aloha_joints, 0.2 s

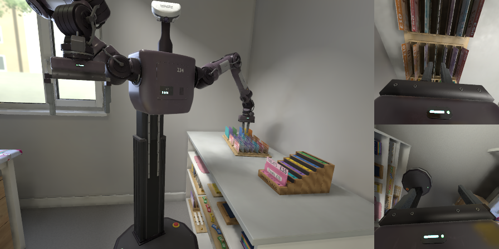R joints 17 135 -8 130 -68 41 127, 318 -382 1135, 0 0 -100, 0 -100 0, 110. L joints 18 120 -105 82 -6 37 42, 13 726 899, 0 -1 -100, -60 -80 1, 20. Torso joints 759. Base. Camera 856 -438 1198, -79 58 -19, 58 81 4
[0.313, 2.092, -1.827, 1.423, -0.108, 0.653, 0.739, 0.18, 0.301, 2.365, -0.144, 2.262, -1.190, 0.710, 2.219, 1.00, 0.759, 0.000, 0.000, 0.000]

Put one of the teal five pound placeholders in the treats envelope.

[0.367, 2.037, -1.923, 1.321, -0.058, 0.690, 0.739, 0.18, 0.299, 2.364, -0.144, 2.261, -1.190, 0.709, 2.218, 1.00, 0.759, 0.000, 0.000, 0.000]
